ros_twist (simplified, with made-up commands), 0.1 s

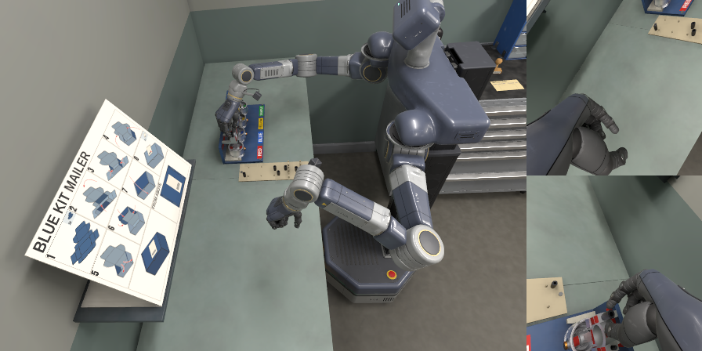R 646 -117 157, 1 1 -100, 68 73 2, 7, tips 9 32 125, 21 63 126, 7 44 74, -10 41 66, -22 40 59. L 419 372 241, -24 11 -96, -88 40 26, 12, tips 15 -27 124, 15 -65 125, 7 -43 74, -10 -40 66, -22 -39 60. Base. Camera 410 880 1074, 8 -64 -77, -100 -2 -9

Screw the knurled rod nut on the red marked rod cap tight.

right_twist: {linear: {x: 0.000, y: 0.000, z: 0.000}, angular: {x: 0.00, y: 0.00, z: 0.00}}
right_gripper: {position: 0.000}
right_thumb: {thumb_x: 0.005, thumb_y: 0.017, thumb_z: -0.004}
right_index: {index_x: -0.005, index_y: -0.017, index_z: -0.004}
right_middle: {middle_x: 0.000, middle_y: 0.000, middle_z: 0.000}
right_ring: {ring_x: 0.000, ring_y: 0.000, ring_z: 0.000}
right_little: {little_x: 0.000, little_y: 0.000, little_z: 0.000}
left_twist: {linear: {x: 0.000, y: 0.000, z: 0.000}, angular: {x: 0.00, y: 0.00, z: 0.00}}
left_gripper: {position: 0.012}
left_thumb: {thumb_x: 0.000, thumb_y: 0.000, thumb_z: 0.000}
left_index: {index_x: 0.000, index_y: 0.000, index_z: 0.000}
left_middle: {middle_x: 0.000, middle_y: 0.000, middle_z: 0.000}
left_ring: {ring_x: 0.000, ring_y: 0.000, ring_z: 0.000}
left_little: {little_x: 0.000, little_y: 0.000, little_z: 0.000}
cmd_vel: {linear: {x: 0.000, y: 0.000}, angular: {z: 0.00}}
